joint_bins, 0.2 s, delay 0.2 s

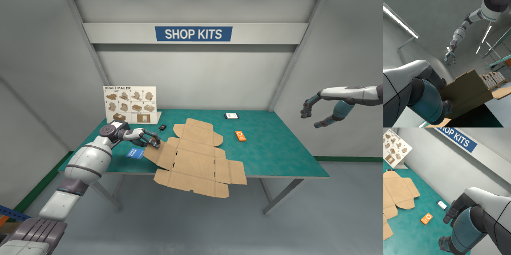R joints 25 128 -22 120 134 -13 -18, 598 -473 1171, 17 5 -98, 94 30 18, 33, tips 21 32 153, 30 84 155, 5 85 155. L joints 48 34 -16 80 126 -87 -82, 669 198 942, -4 -78 -62, 5 62 -78, 0, tips 23 -51 148, 35 -68 157, 5 -71 155. Torso joints 490. Base. Head 0 40. Camera 195 0 1465, 77 0 -64, 0 -100 0

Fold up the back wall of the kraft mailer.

128 128 128 128 128 128 128 70 128 128 128 128 128 128 128 128 128 121 127 131 126 127 130 121 0 128 128 128 128 128 128 128 128 128 128 128 128 128 128 128
